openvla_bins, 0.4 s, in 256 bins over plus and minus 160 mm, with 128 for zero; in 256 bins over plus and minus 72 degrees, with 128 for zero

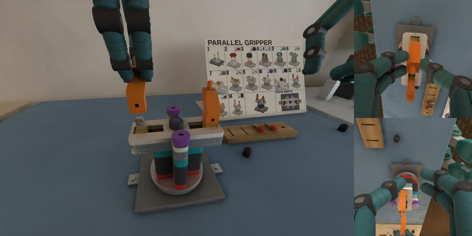R 208 -70 171, -30 84 44, 23 51 -83, 20, tips 0 -19 146, 12 18 147, -12 18 147. L -50 -65 159, 1 88 48, -17 -47 86, 13, tips 0 16 145, 12 -14 146, -12 -15 146. Base. Head -9 30. Camera 249, 0 -86 -51

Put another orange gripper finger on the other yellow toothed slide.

128 128 128 128 128 128 41 128 128 128 128 128 128 128 128 128 127 133 131 128 128 128 0 128 128 128 128 128 128 128 128 128 128 128 128 128 128
